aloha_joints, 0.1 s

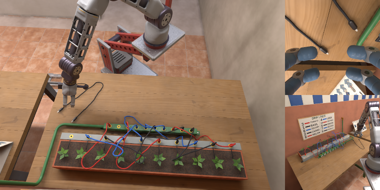R joints 92 42 99 -12 16 -48, 225 -682 104, -7 -40 -91, 84 -51 16, 40, tips 18 -28 130, 18 28 130, -18 28 130, -18 -28 131. Torso joints 450. Base. Camera 810 -717 939, -33 36 -87, 72 69 1
[1.606, 0.730, 1.725, -0.206, 0.278, -0.841, 0.31, 0.018, -0.028, 0.130, 0.018, 0.028, 0.130, -0.018, 0.028, 0.130, -0.018, -0.028, 0.131, 0.450, 0.000, 0.000, 0.000]

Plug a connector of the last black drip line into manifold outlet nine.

[1.638, 0.829, 1.506, -0.126, 0.564, -1.220, 0.31, 0.018, -0.028, 0.130, 0.018, 0.028, 0.130, -0.018, 0.028, 0.130, -0.018, -0.028, 0.131, 0.450, 0.000, 0.000, 0.000]
